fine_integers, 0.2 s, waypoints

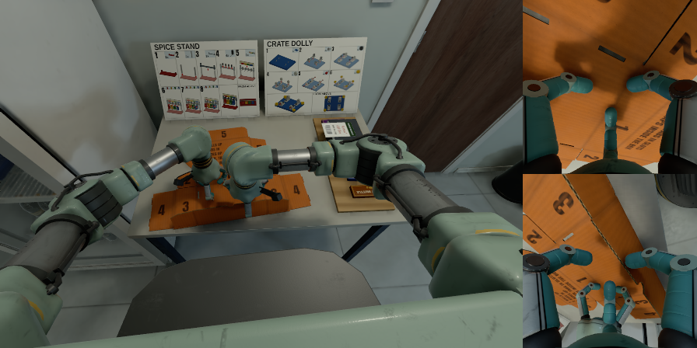R 454 0 65, 21 1 -98, -50 86 -10, 47, tips 0 -33 134, 25 16 133, -28 16 134. L 542 123 3, 1 0 -100, 50 87 0, 48, tips 0 32 133, 27 -17 133, -29 -15 133. Base. Head -6 54. Camera 93 -7 683, 59 -6 -81, -10 -99 0
45401,-44,6522,-7765,28322,-746,4685,0,-3291,13378,2467,1593,13252,-2777,1588,13351,54150,12277,325,8048,30286,19,4826,0,3201,13348,2674,-1697,13299,-2906,-1501,13316,0,0,0,-1033,9421

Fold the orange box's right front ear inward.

43879,-2938,9137,-7698,28059,-899,4611,0,-3283,13379,2328,1465,13222,-2801,1595,13361,53761,12367,-1455,8177,30345,23,5968,0,3551,13670,3322,-1797,13797,-3373,-2229,13802,-4,-4,0,-1026,9418
